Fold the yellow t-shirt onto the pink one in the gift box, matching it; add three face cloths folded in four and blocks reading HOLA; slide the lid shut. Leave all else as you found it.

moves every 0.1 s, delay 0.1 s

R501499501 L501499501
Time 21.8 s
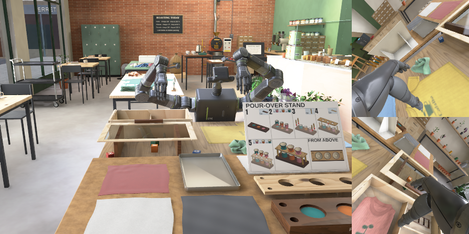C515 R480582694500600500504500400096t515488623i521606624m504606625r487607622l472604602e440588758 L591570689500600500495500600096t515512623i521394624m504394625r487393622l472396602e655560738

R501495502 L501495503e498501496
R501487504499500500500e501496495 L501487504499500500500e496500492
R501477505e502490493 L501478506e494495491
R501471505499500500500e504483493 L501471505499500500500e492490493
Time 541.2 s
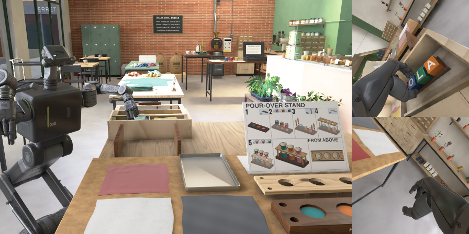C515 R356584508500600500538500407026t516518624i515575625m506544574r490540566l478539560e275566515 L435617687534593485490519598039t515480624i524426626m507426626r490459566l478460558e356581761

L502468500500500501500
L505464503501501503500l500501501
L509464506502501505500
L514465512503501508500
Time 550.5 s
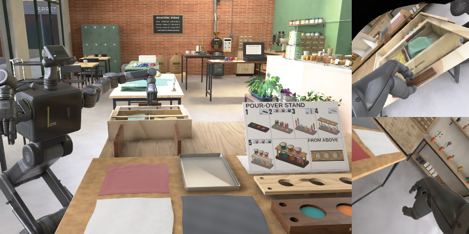C515 R356584508500600500538500407026t516518624i515575625m506544574r490540566l478539560e275566515 L450610773500600500489499599013t515469624i523442626m506442625r490458556l478459551e386567760

L503499478e491496501
L503499478e490496500
L502499478e492497501
L503499478e493499500
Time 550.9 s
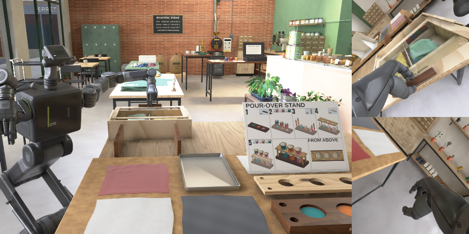C515 R356584508500600500538500407026t516518624i515575625m506544574r490540566l478539560e275566515 L451610765500600501489499599013t515470624i523442626m506442625r490458556l478459551e383566761

L503499478
L503499479
L502499480
L502499483
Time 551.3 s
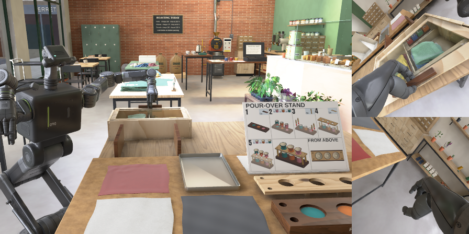C515 R356584508500600500538500407026t516518624i515575625m506544574r490540566l478539560e275566515 L452610757500600501489499599013t515470624i523442626m506442625r490458556l478459551e381566761

L502499486
L502499490
L501499493
hold
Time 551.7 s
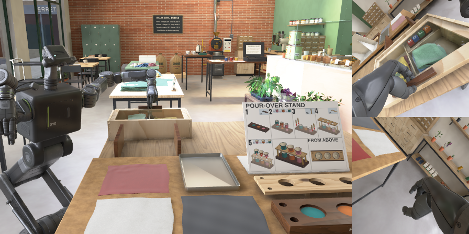C515 R356584508500600500538500407026t516518624i515575625m506544574r490540566l478539560e275566515 L453610752500600500489500599013t515470624i523442626m506442625r490458556l478459551e380565761

hold
Li498515494m500509496r500499500l500499500
hold
L500499499500500499500
L500499497
L500499496
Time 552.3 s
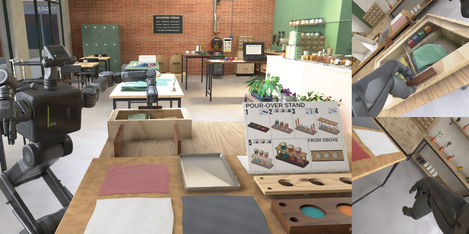C515 R356584508500600500538500407026t516518624i515575625m506544574r490540566l478539560e275566515 L453610752500600500489500599012t515470624i525443626m507442625r490457556l478458551e380566761

L500499494500501500500
L500499494
L501499494
L501499495
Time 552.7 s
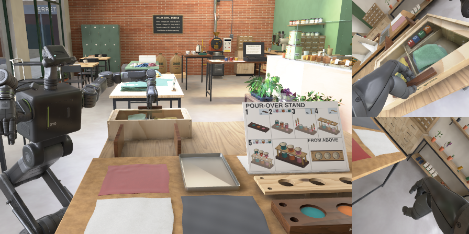C515 R356584508500600500538500407026t516518624i515575625m506544574r490540566l478539560e275566515 L453610750500600500489500599012t515470624i525443626m507442625r490457556l478458551e380566761

L501499495
L500499495
L500499496
L500499496t503474490
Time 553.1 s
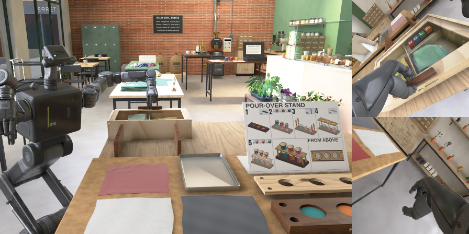C515 R356584508500600500538500407026t516518624i515575625m506544574r490540566l478539560e275566515 L453610749500600500489500599012t515470624i525443626m507442625r490457556l478458551e380565761

hold
L500499496
hold
L501499496
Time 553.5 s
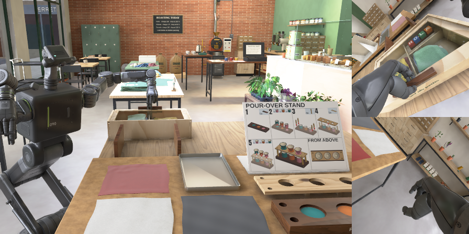C515 R356584508500600500538500407026t516518624i515575625m506544574r490540566l478539560e275566515 L453610748500600500490500599012t515470624i525443626m507442625r490457556l478458551e380565761

hold
L501499497
hold
hold
L500499498t502487496i498508497m499504498
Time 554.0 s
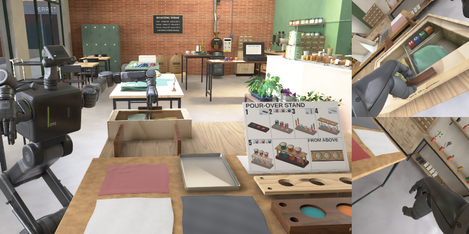C515 R356584508500600500538500407026t516518624i515575625m506544574r490540566l478539560e275566515 L453610748500600500489500599013t515470624i525443626m507442625r490457556l478458551e380565761

Lt500501500i500501500m500501500
Li500499500m500499500
Lt500501500i500498500m500498500
Lt500501500i500497500m500497500
Lt500502500i500497500m500497500
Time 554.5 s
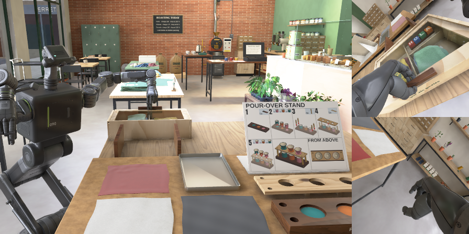C515 R356584508500600500538500407026t516518624i515575625m506544574r490540566l478539560e275566515 L453610747500600500490500599018t515473625i525441626m506440625r490457556l478458551e380565761

Lt500507499i500489499m500491500r500501502l501502502
Lt500508499i499488499m500489500r500502506l500501502
Lt500505500i499490500r500501505l501502506
Lt500501500r500501503l500500504
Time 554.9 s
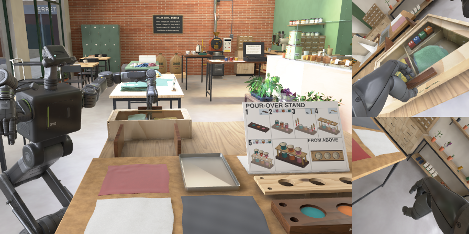C515 R356584508500600500538500407026t516518624i515575625m506544574r490540566l478539560e275566515 L453610747501600500490500599036t515480624i524429625m507429625r490459561l478460554e380566761

Lr500500502l500501502
Lt500499500r500500502l500500502
Lr500500503
hold
Lr500500502l500500502
hold
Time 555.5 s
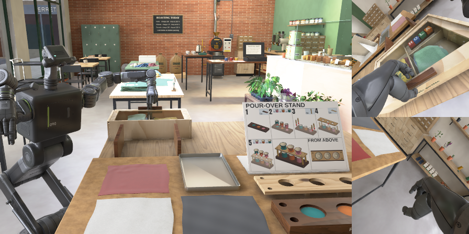C515 R356584508500600500538500407026t516518624i515575625m506544574r490540566l478539560e275566515 L453610747501600500490500599036t515479624i524428626m507428625r490460566l478461560e380566761

Lr500501501
Lr500501501l501501501
hold
L500498499t500503500i500497500m500497500
L500492499t500508500i500492500m500491500
L500485499t500514500i500486500m500486500
L501476499t500517500i500483500m500483500
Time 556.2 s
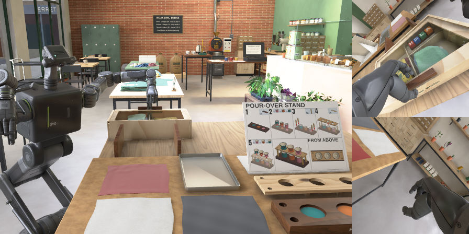C515 R356584508500600500538500407026t516518624i515575625m506544574r490540566l478539560e275566515 L453607747501600500490500599051t515486624i524420626m507420625r490460566l479461560e380565761

L500470499t500515500i500486500m500486500
L499465499500499501500
L498463497
L494464492500497500500e495486497
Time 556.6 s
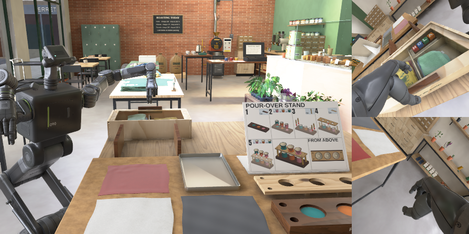C515 R356584508500600500538500407026t516518624i515575625m506544574r490540566l478539560e275566515 L453593747500600500489500599080t515501624i524406626m507406625r490460566l479461560e381562760

L489466486500494500500e487486498
L483471482500492500500e478487499
L481475479500491500500
L480481478500491500500
